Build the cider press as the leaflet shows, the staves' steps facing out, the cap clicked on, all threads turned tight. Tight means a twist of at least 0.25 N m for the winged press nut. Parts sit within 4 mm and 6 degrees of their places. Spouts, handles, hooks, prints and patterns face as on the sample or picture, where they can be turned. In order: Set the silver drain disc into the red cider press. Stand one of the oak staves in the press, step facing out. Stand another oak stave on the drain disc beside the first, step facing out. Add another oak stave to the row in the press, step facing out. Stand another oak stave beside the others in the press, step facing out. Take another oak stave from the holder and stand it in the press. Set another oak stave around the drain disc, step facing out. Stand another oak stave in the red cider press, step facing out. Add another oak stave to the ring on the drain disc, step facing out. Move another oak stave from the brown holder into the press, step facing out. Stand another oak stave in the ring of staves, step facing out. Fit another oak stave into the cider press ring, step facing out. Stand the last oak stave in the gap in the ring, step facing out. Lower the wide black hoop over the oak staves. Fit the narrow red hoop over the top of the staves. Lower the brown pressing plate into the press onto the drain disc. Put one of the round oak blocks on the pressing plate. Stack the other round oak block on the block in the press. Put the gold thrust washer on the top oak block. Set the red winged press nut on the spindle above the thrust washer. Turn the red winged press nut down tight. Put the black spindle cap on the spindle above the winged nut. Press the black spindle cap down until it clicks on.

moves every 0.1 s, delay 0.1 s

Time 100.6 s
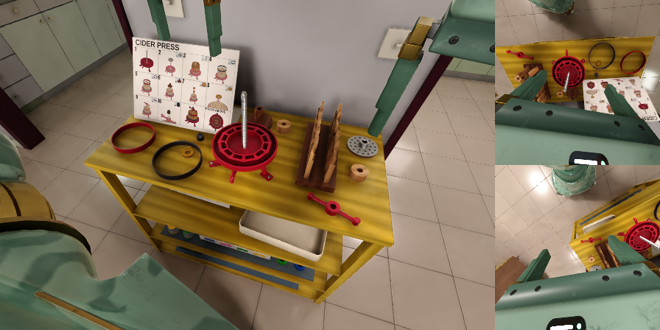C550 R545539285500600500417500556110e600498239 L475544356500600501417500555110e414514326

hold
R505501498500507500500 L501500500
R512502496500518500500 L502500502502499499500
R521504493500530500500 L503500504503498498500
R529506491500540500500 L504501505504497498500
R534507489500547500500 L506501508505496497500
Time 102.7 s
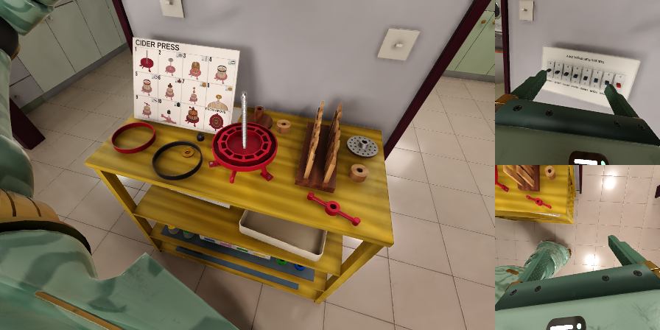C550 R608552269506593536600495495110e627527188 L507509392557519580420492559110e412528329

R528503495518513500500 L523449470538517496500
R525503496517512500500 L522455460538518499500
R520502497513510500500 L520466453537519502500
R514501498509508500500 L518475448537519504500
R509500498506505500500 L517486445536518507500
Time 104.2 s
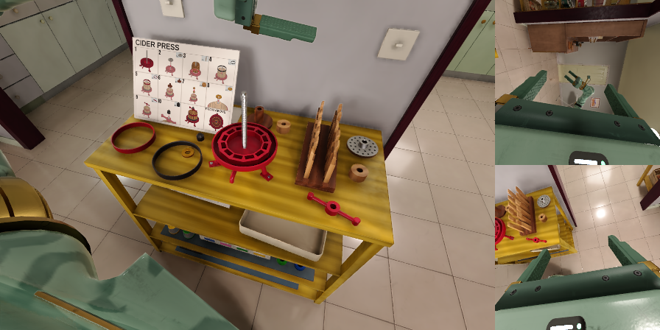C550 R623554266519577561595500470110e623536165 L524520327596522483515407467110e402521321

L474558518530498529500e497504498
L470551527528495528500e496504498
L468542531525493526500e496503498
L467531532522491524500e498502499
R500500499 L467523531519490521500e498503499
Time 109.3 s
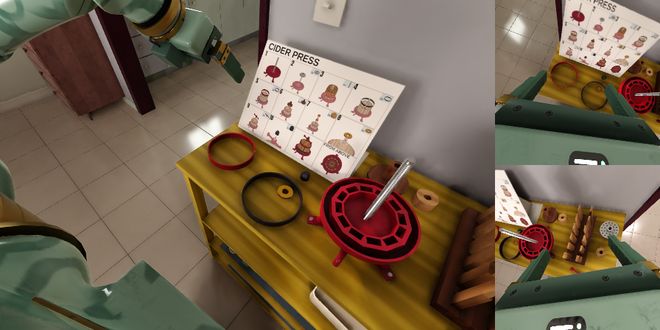C549 R621553263519577561595500470110e622540164 L485553354536577553583500444110e398536320

hold
hold
R507508502500501500460
R515517506501501500460
R523526510501502500460
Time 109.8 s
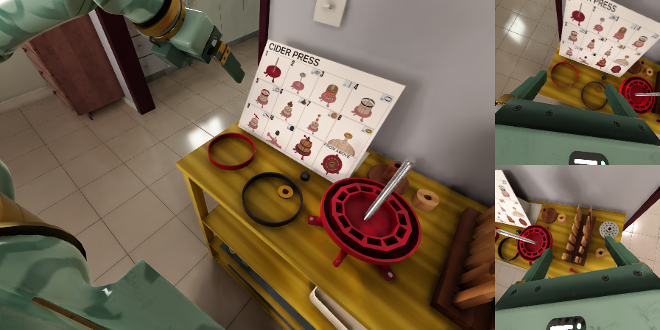C549 R623555263520577560595500469084e623540164 L486553354536577553583500444110e398536320

R529531512502503499477
R533535513502504499500
R534537514502504499500
R534538515502503499500
R535539514502503499500
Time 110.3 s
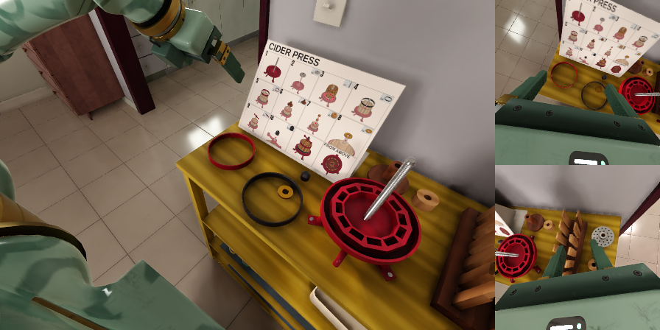C549 R639574270523575561593500464047e623544165 L486553354536577553583500444110e398536320

R535538514502504499500
R535538514502504499500
R535538514502504498500
R534539514502504498500
R532541513502504499500
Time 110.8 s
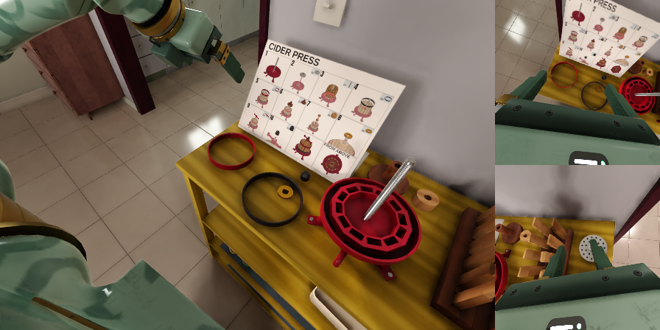C550 R658595278528573562591500459047e624554173 L485553354536577553583500444110e398536320

R529542512502504499500
R519541507502503499500
R509537503502503499500
R503527501
R500517500
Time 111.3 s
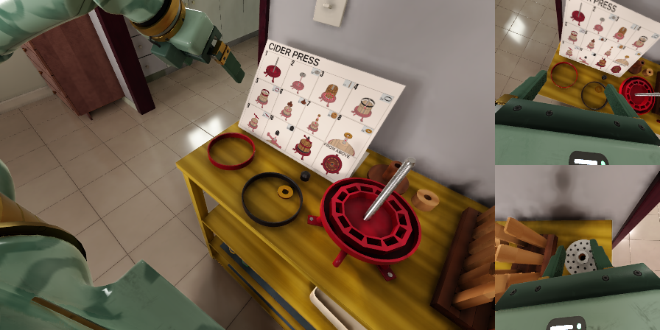C550 R668616282532571563589500454047e623565181 L485553354536577553583500444110e398536320

R500509500
hold
R500500500
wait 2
R499506498
R499513497e499502500
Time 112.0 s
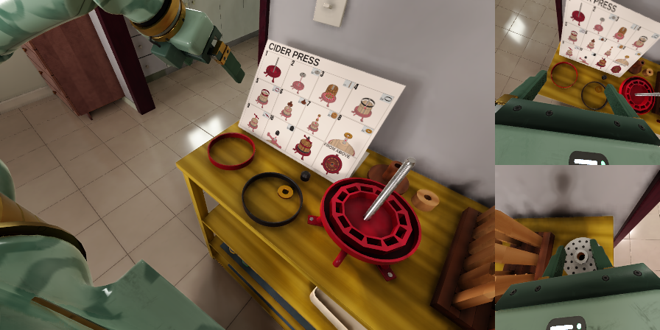C550 R668619282532571563589500454047e622568182 L486553354536577553583500444110e398536320

R499519498e498505501
R500521499e497508503
R499518499
R499511499
hold
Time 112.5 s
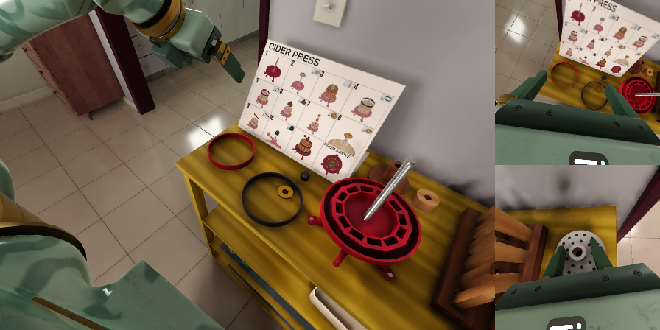C550 R668629281532571563589500454047e621571183 L485553354536577553583500444110e398536320

R500501500
hold
hold
R500499499500500500460
R500499499500500500460
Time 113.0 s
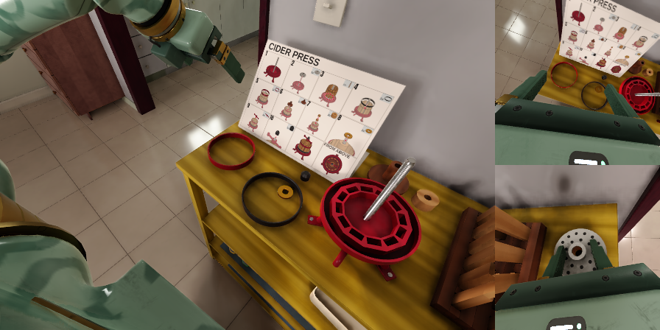C550 R668630281532571563589500454047e621572183 L486553354536577553583500444110e398536320

R500500499500500500462
R500500500
R500498500
R500492500
R499483500500499500500
R499469500499496499500
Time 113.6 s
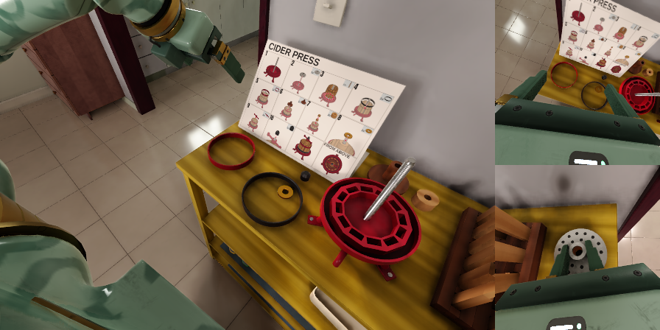C550 R668629281532571562589500454030e621571183 L485553354536577553583500444110e398536320

R498457500498492500500
R497449500497488501500
R494446501497485501500
R485447505498483500500
R475450509498483500500
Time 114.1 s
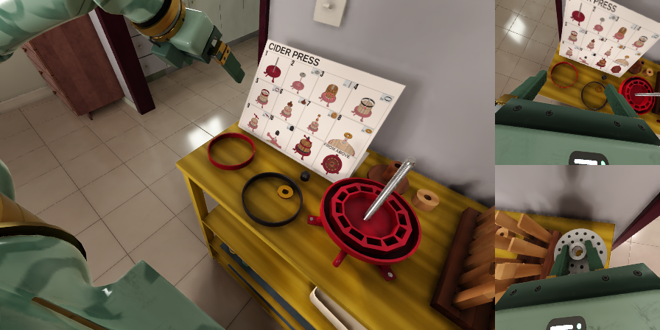C550 R667607281521574564595499469030e624561181 L485553354536577553583500444110e398536320

R465457514499482500500
R458463517500482500500
R453470519501483501500
R451474520502484501500
R450476520502484501500
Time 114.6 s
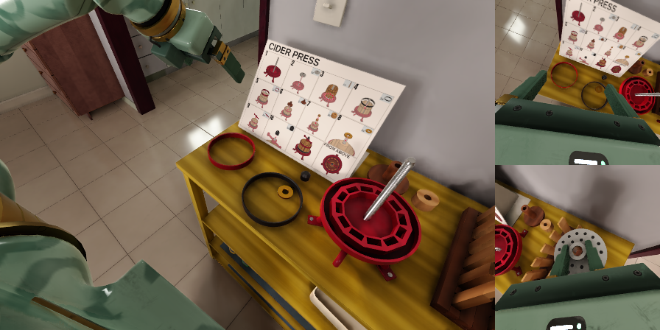C550 R648586289501575566600499500030e626555184 L486553354536577553583500444110e398536320

R449477520502484501500
R449478520502484501500
R449477519502484501500
R450477519502485500500
R451477518502485500500
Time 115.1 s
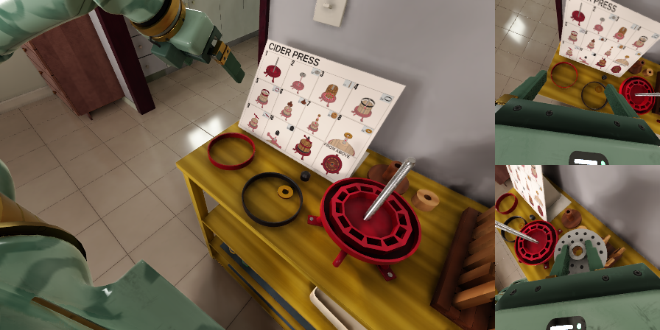C550 R619573301478573565595500531030e627554197 L485553354536577553583500444110e398536320

R455479517502486501500
R460481515502487501500
R470486511501490501500
R479490507501494501500
R488494503501497500500
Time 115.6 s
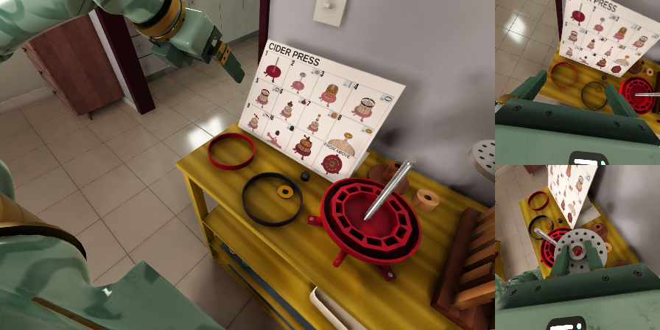C550 R599564309464571560586500551030e626552209 L486553354536577553583500444110e398536320

R495496501501498500500
R499498500
hold
hold
hold
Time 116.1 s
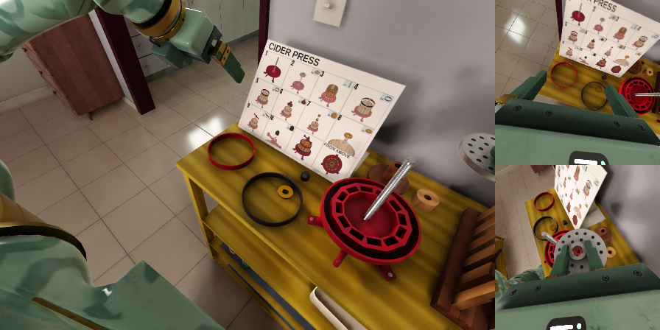C550 R596563310462571560584500554030e625552211 L485553354536577553583500444110e398536320

hold
hold
hold
R499498499
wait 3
R491500500
R482500502
R474501503
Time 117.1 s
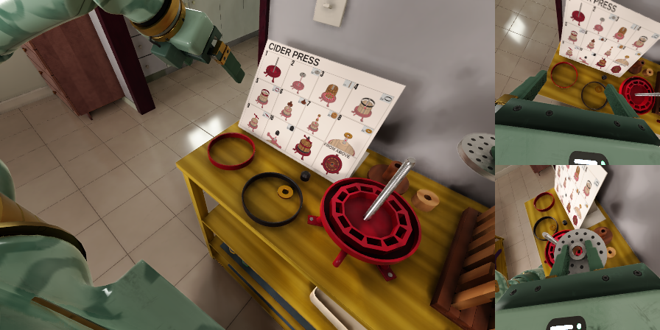C550 R595563310462570560584500554030e625552211 L485553354536577553583500444110e398536320

R470501503499500499500
R468501503
R467500504
R467501504
R469501503
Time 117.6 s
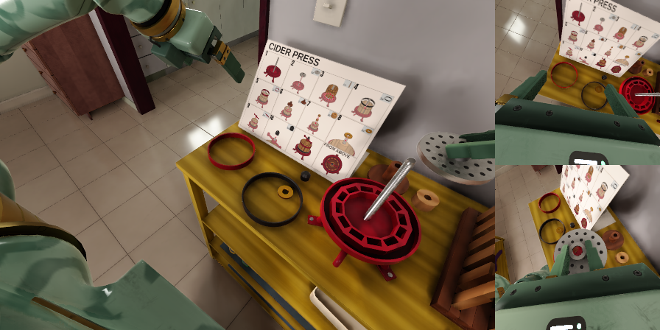C550 R579564312463571559585499553030e623553218 L486553354536577553583500444110e398536320

R475503502
R482505502
R490508501
R497509499
R500508499
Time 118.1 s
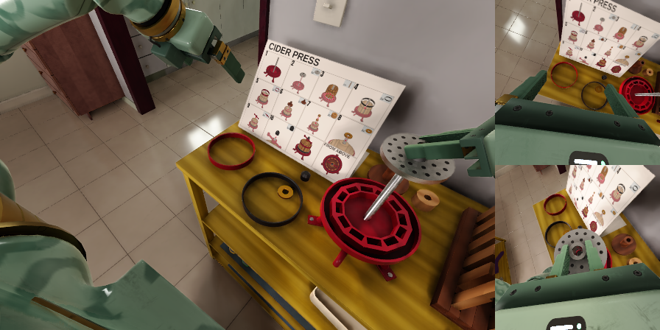C550 R568567314463571559585499553030e621554223 L486553354536577553583500444110e398536320

R500507499
hold
R500501499
hold
hold
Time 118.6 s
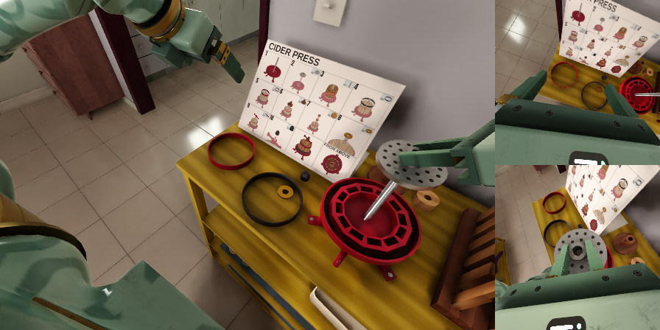C550 R568570314463571560584499554030e621556222 L486553354536577553583500444110e398536320

R500517499
R500535499
R500543499
R500542499
R499542499
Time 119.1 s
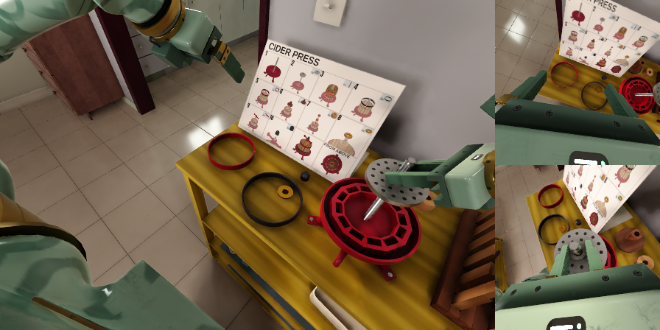C550 R567585314463571559584499554030e620563220 L485553354536577553583500444110e398536320

R500542499
R500542499
R500541500
R500538500
R500532500
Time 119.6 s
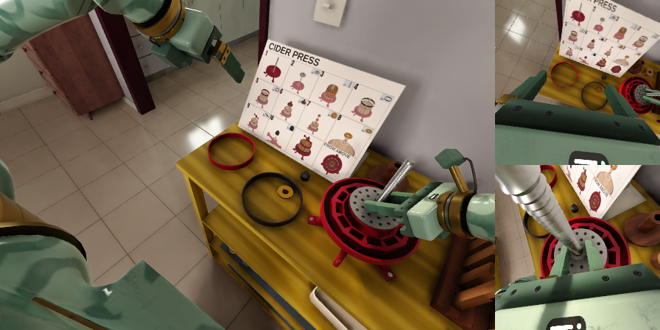C550 R567608314463571559584499554030e617574216 L485553354536577553583500444110e398536320

R500521499
R500511499
R499504499
hold
hold
R500502500500500499515
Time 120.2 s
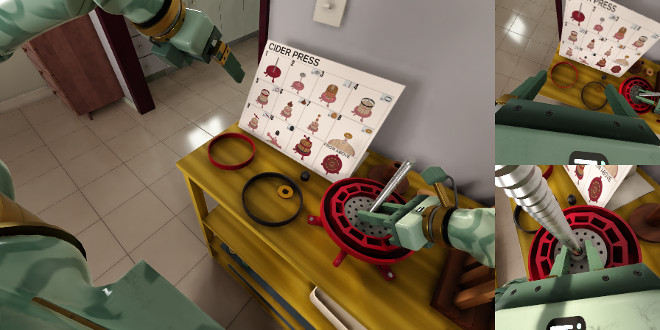C549 R568616314463571559584499554030e615579214 L486553354536577553583500444110e398536320

hold
hold
hold
hold
hold
R501494496
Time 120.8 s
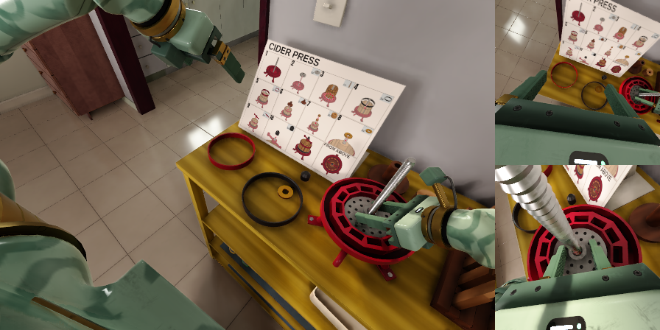C549 R568616314463571559584499554045e615579214 L486553354536577553583500444110e398536320

R504487492
R507480488
R509476485499501501500
R511473481495504501500
R514472478491507502500
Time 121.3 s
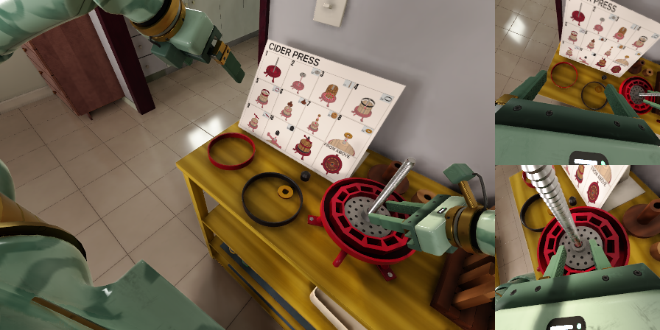C550 R571607309464572559585500553045e618575210 L486553354536577553583500444110e398536320

R516473477487512503500
R518477477483517504500
R522481479481520504500
R526484480482521503500
R530486481483521501500
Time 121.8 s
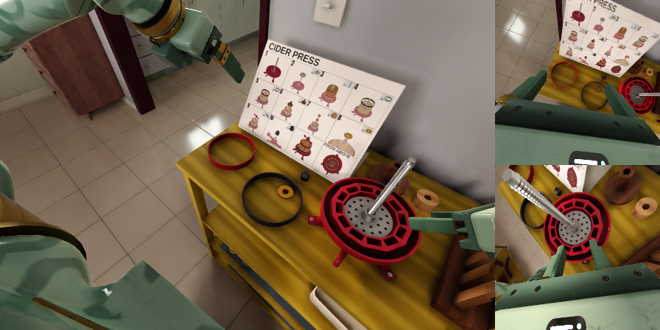C550 R581595297474584547596516524045e624564206 L486553354536577553583500444110e398536320

R532488482483522501500
R532489483483522500500
R533490483483522500500
R533491483484522500500
R531493484484523499500
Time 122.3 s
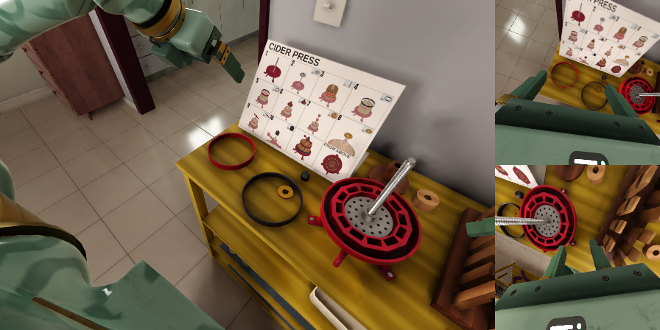C550 R598589287488595528596519479045e626553205 L486553354536577553583500444110e398536320

R528497485484523498500
R523503487485522498500
R515513491487521497500
R508521494489519496500
R503521497493512497500
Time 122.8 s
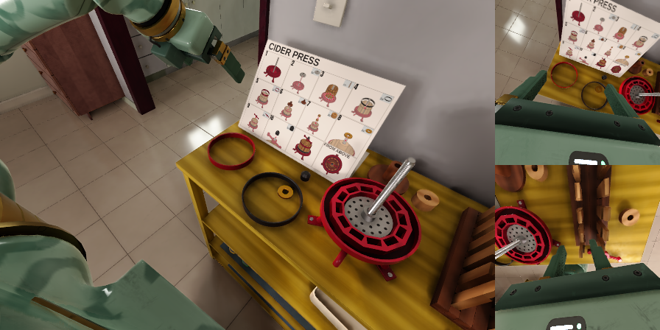C550 R610591281498600505579505439045e627547208 L485553354536577553583500444110e398536320

R500515499496506498500
R500508499
R500503499
R500501500
hold
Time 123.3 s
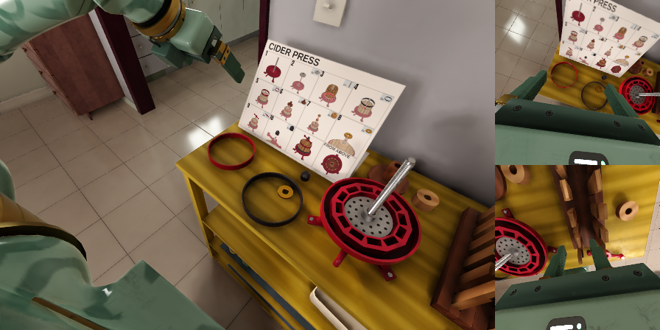C550 R610597280500600500574500433045e626549210 L486553354536577553583500444110e398536320

hold
hold
R499505499500500500482
R500511499500501500500
R500515499
R500516500
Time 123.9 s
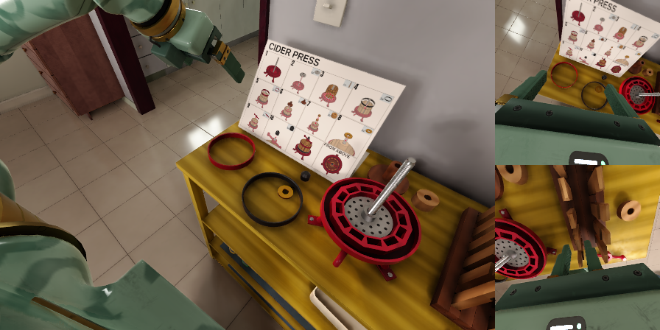C550 R610600280500600500573500432027e626551210 L486553354536577553583500444110e398536320

R500513500
R500508500
R500504499
hold
hold
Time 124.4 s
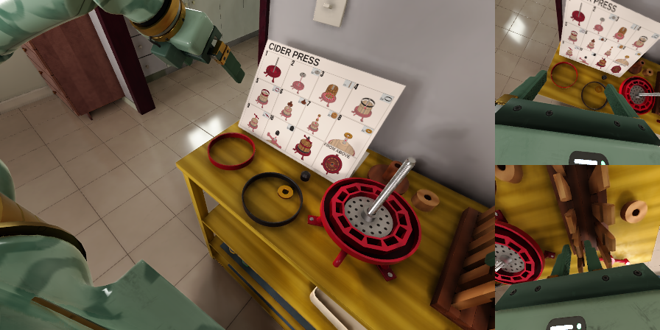C550 R610606280500600500573500432027e625554210 L486553354536577553583500444110e398536320

hold
R500499500500500500474
hold
hold
hold
R499496500
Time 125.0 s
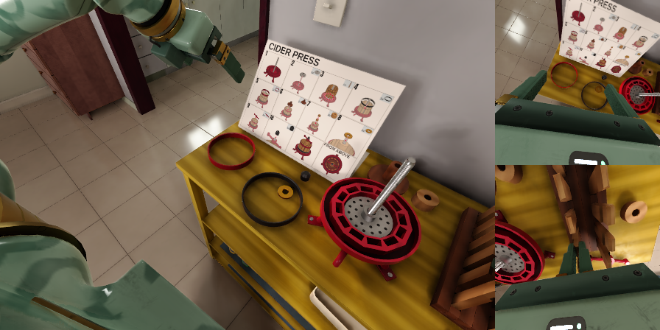C550 R610605280500600500573500432008e625554210 L486553354536577553583500444110e398536320

R499488499
R499476500500499500500
R499464503500497500500
R493462513500494500500
R485469530500493500500
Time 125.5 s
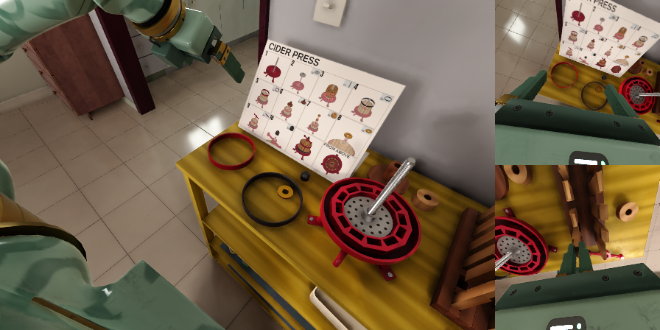C549 R610594281500600500575500434008e626549211 L485553354536577553583500444110e398536320

R479478543500492500500
R476484549500492500500
R476487550501493500500
R476488549501493500500
R474489549501493500500
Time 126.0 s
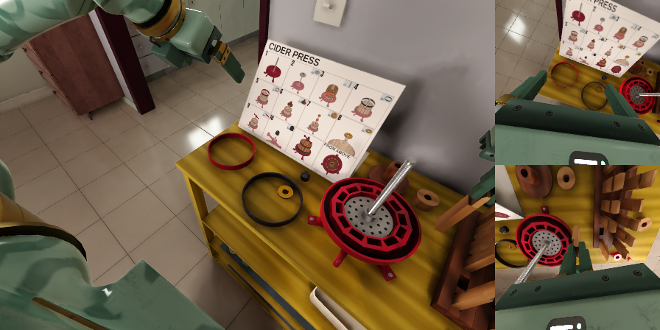C550 R598584305500600499584500445008e617540234 L486553354536577553583500444110e398536320

R472489549501492499500
R467488542501491499500
R459487533501491500500
R453489516501491500500
R449491496501491500500
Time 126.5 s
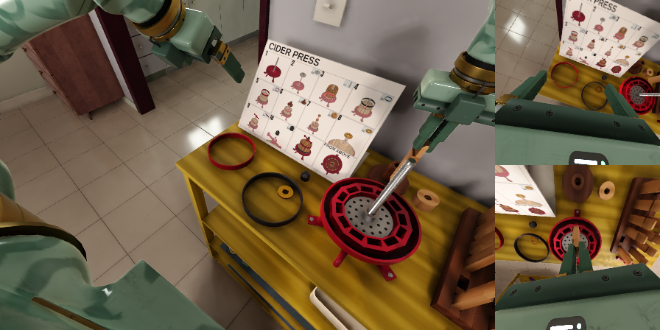C550 R578577327500600499592499461008e595532258 L486553354536577553583500444110e398536320

R449493481501491500500e500504500
R451496473500492501500
R459506474500492501500
R472520481499493501500
R485526489499495501500
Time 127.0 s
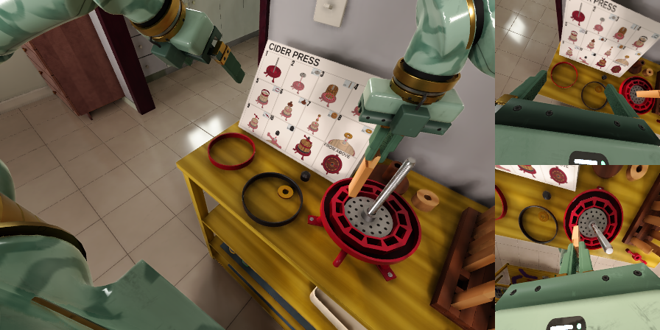C550 R556577317501600501597500474008e595535258 L486553354536577553583500444110e398536320

R494522496500497500500
R499514499
R500506499
R500502499
hold
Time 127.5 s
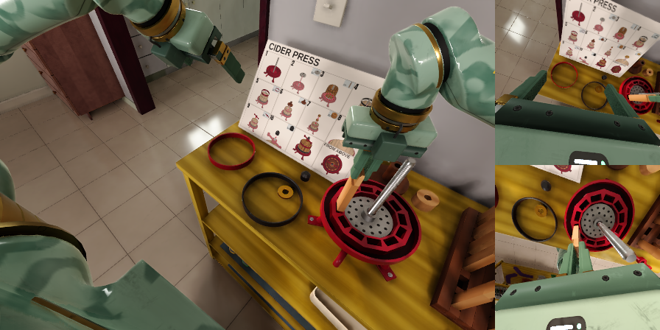C550 R553586315500600500598500478008e595541258 L486553354536577553583500444110e398536320

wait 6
R501502501500499501500
R502503502
R501503501
R500503499
R499505498
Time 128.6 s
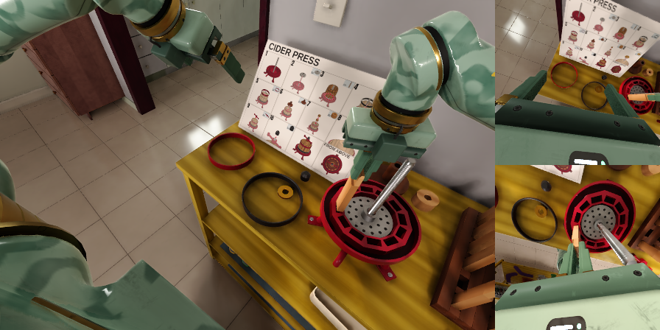C550 R554587316499600500598501479008e595542258 L486553354536577553583500444110e398536320

R500507498
R500509499
R500511500
R500510500
R500507500
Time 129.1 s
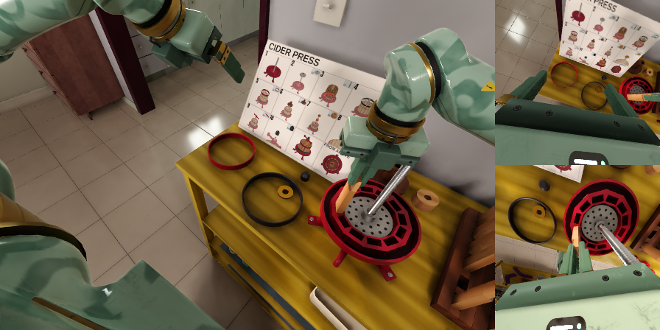C550 R554591316500600500598500479008e596545257 L486553354536577553583500444110e398536320

R500503499
hold
R500501499
hold
R500501499500500501519
hold
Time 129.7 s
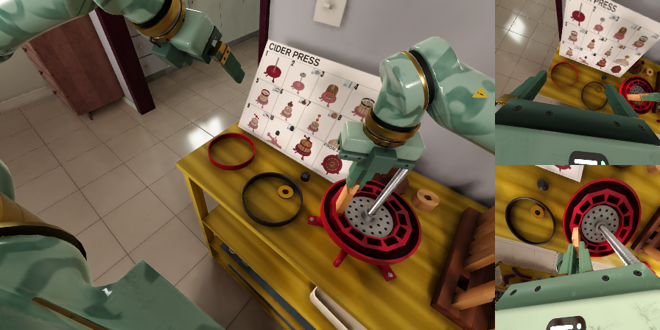C550 R554593316500600500598500479008e595545257 L486553354536577553583500444110e398536320

hold
hold
hold
hold
hold
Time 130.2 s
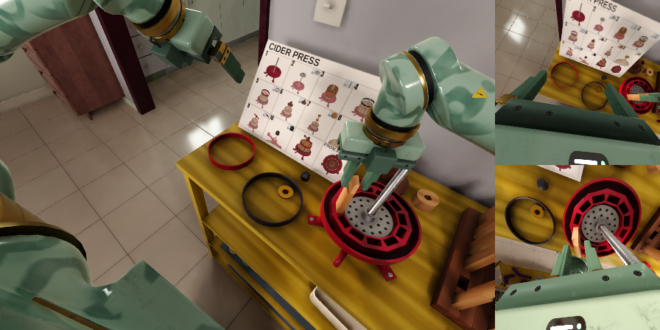C550 R554593316500600500598500479027e595545257 L486553354536577553583500444110e398536320

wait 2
R500493500
R501484499500501501500
R501470498500503501500
R503462493500505500500e505481496
R511471476500508500500
R521486461500509500500
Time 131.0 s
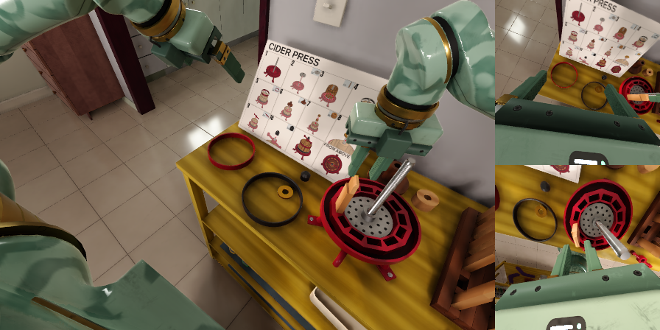C550 R554582315500600500597500475027e596539257 L486553354536577553583500444110e398536320

R533497458500510500500
R541503463499510500500
R546506472499510500500
R550506480499509500500
R554506486499509500500e521504467
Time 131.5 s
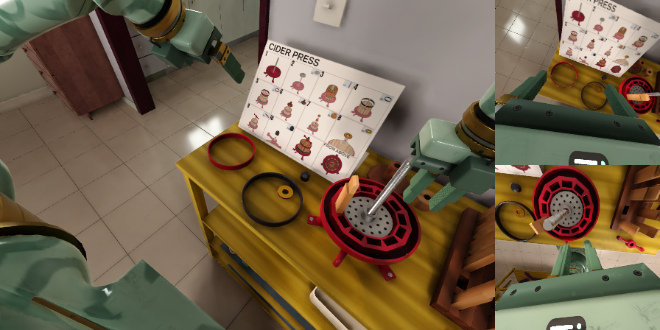C550 R572580296499600501591501458027e614540239 L486553354536577553583500444110e398536320

R555506490499509499500e517504470
R555506492500509499500
R554506493500509499500
R554508493500509500500
R551512494500509500500
